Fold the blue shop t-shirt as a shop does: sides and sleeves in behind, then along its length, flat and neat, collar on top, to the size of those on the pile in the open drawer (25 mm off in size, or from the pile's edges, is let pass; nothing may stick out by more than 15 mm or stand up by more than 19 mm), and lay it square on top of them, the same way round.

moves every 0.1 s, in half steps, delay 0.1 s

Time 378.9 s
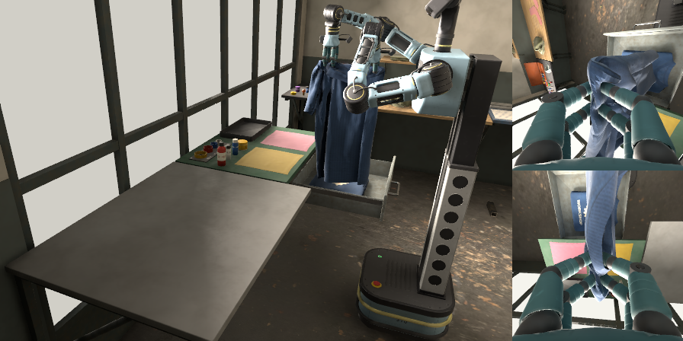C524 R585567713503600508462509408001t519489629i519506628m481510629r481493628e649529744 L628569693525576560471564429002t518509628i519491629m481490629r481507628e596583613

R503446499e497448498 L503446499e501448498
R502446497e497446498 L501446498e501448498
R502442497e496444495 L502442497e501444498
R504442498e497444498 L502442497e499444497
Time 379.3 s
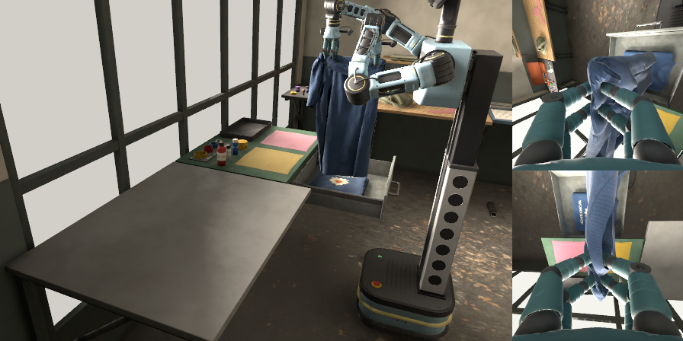C524 R585559713503600508462509408001t519489629i519506628m481510629r481493628e649521744 L628560693525576560471564429002t518509628i519491629m481490629r481507628e596575613

R503440499e498444496 L504440498e498442499
R503444499e497448498 L503444499e501446498
R503444499e497446498 L503444499e501446498
R503442499e497444498 L503444499e501446498
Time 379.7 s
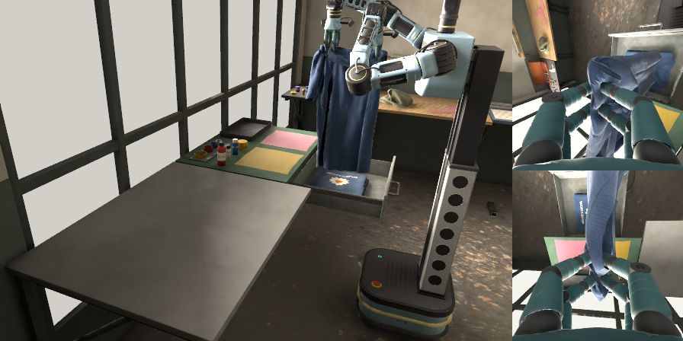C524 R585550713503600508462509408001t519489629i519506628m481510629r481493628e649512744 L628551693525576560471564429002t518509628i519491629m481490629r481507628e596566613

R503440499e498444496 L504442498e501444498
R504442498e498446496 L502444497e501446498
R504446498e495448497 L502444497e501448498
R502446497e495448497 L501444498e501448498
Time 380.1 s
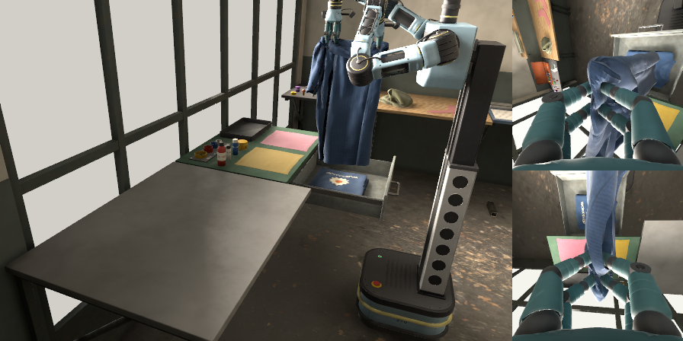C524 R585541713503600508462509408001t519489629i519506628m481510629r481493628e649503744 L628543693525576560471564429002t518509628i519491629m481490629r481507628e596557612

R501446498e497446498 L503446499e502448497
R503450499e496446499 L503452499e502450494
R504458498e497454501 L504460498e502458494
R504468498e497466501 L504468498e501468496
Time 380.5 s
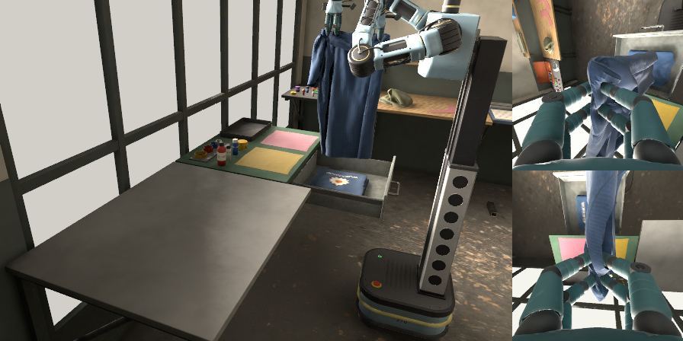C524 R585533714503600508462509408001t519488629i519506628m481510629r481493628e649495744 L628535693525576560471564429002t518509628i519491629m481490629r481507628e596549612

R504478498e497478498 L504478498
L501486498
hold
hold
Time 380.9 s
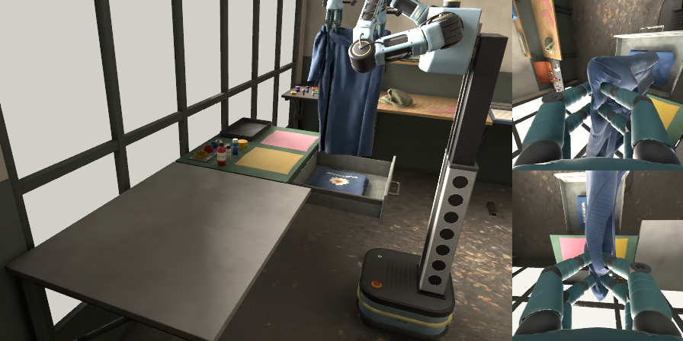C524 R585531713503600508462509408001t519488629i519506628m481510629r481493628e649492745 L628532693525576560471564429002t518509628i519491629m481490629r481507628e596546612

hold
hold
hold
L504498498
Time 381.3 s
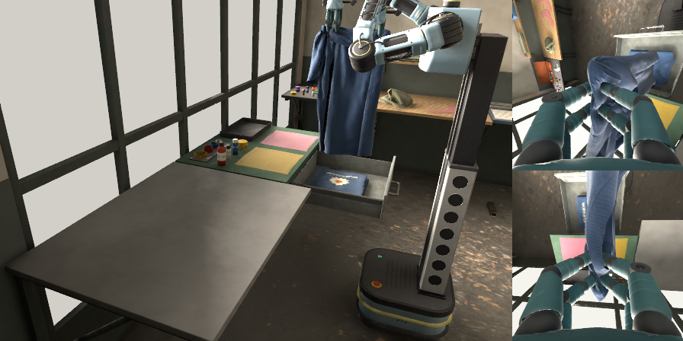C524 R585531713503600508462509408001t519489629i519506628m481510629r481493628e649492745 L628532693525576560471564429002t518509628i519491629m481490629r481507628e596546612

hold
hold
hold
hold
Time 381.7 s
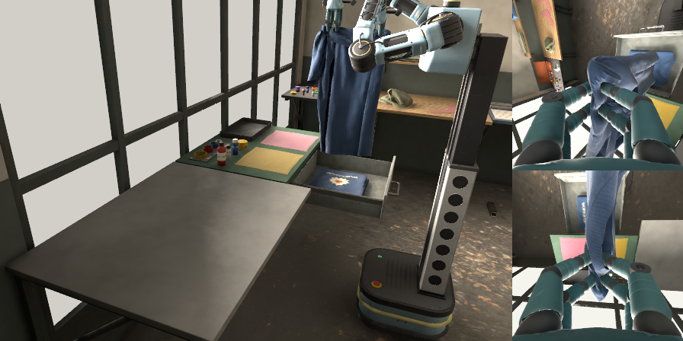C524 R585531713503600508462509408001t519488629i519506628m481510629r481493628e649492745 L628532693525576560471564429002t518509628i519491629m481490629r481507628e596546612

hold
hold
hold
hold
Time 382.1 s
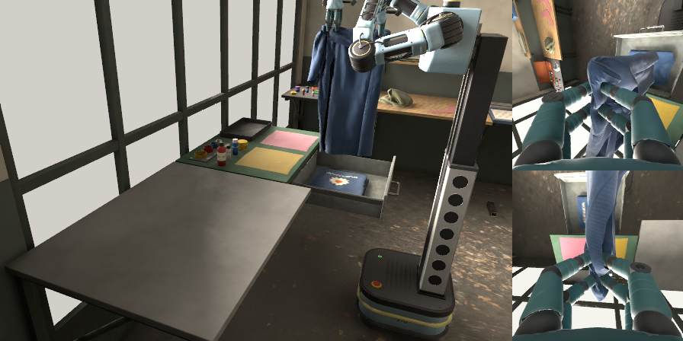C524 R585531713503600508462509408001t519488629i519506628m481510629r481493628e649492745 L628532693525576560471564429002t518509628i519491629m481490629r481507628e596546612

hold
hold
hold
hold
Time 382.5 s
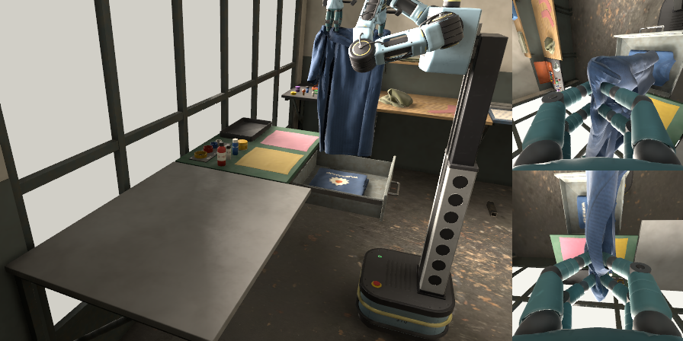C524 R585531713503600508462509408001t519488629i519506628m481510629r481493628e649492745 L628532693525576560471564429002t518509628i519491629m481490629r481507628e596546612

hold
hold
hold
hold
hold
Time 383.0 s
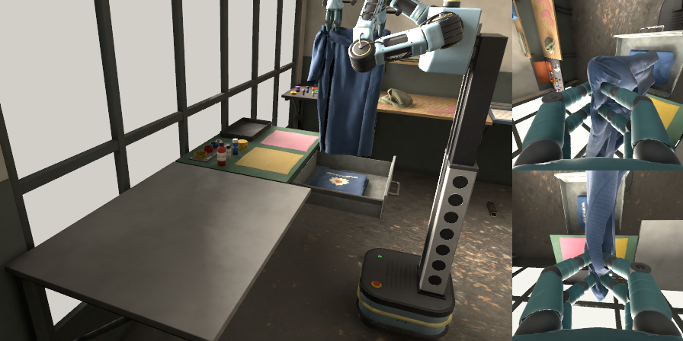C524 R585531713503600508462509408001t519488629i519506628m481510629r481493628e649492745 L628532693525576560471564429002t518509628i519491629m481490629r481507628e596546612

hold
B500501500
B501506500
B501515500
B502524500
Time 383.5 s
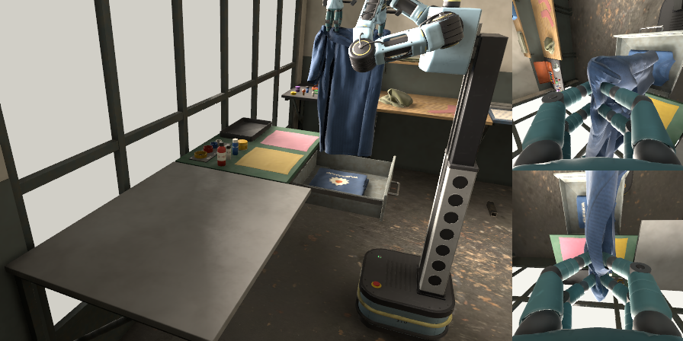C524 R584531712503600508462508408001t519489629i519506628m481510629r481493628e648492742 L628532692524577559471564429002t518509628i519491629m481490629r481507628e595546609

B503533500
B503540500
B504547500
B504553500
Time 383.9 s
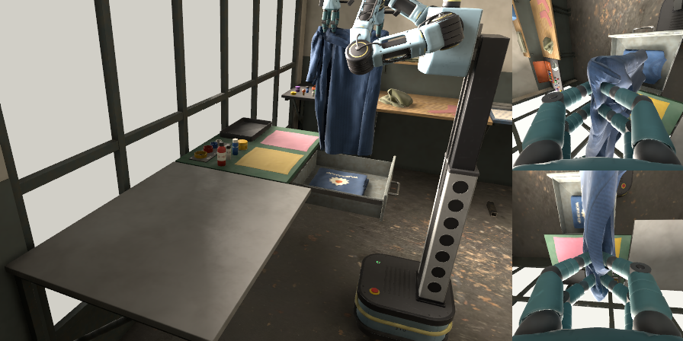C524 R577531696503600508462509408001t519488629i519506628m481510629r481493628e641492727 L620532675525576560471564429002t518509628i519491629m481490629r481507628e588546594

B505558500
B505561500
B505562500
B505563500
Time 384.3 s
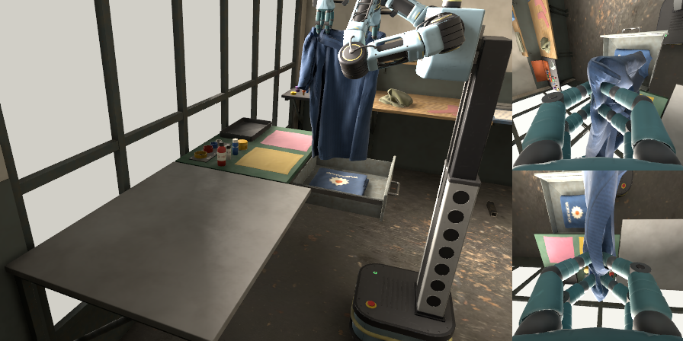C524 R566531673503600508462509408001t519488629i519506628m481510629r481493628e630492703 L610532652525577559471564429002t518509628i519491629m481490629r481507628e577546571

B506564500
B506563500
B505559500
B504555501
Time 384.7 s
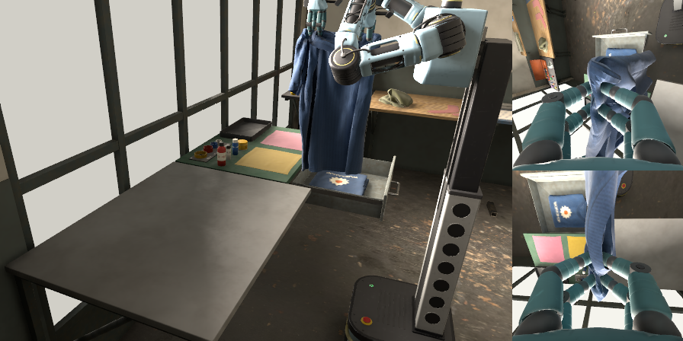C524 R554531647503600508462509408001t519488629i519506628m481510629r481493628e619492679 L598532627525576560471565429002t518509628i519491629m481490629r481507628e566546546

B504550500
B504543500
B503536500
B502528500
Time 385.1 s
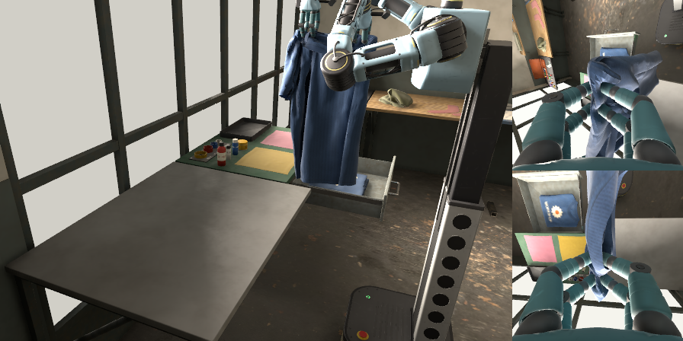C524 R546531629503600509462509408001t519488629i519506628m481510629r481493628e611492662 L590532609525576560472565429002t518509628i519491629m481490629r481507628e558546529

B501520500
B501511500
B502505500
B505507500
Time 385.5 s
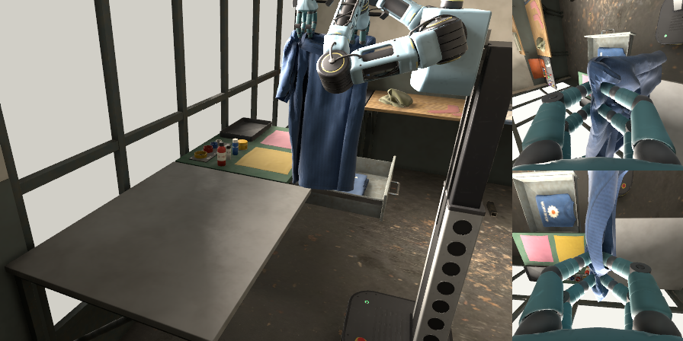C524 R544531624503600509462509408001t519489629i519506628m481510629r481493628e609492656 L588532603525576560471565429002t518509628i519491629m481490629r481507628e556546524

B511514500
B517523500
B523531500
B528539500
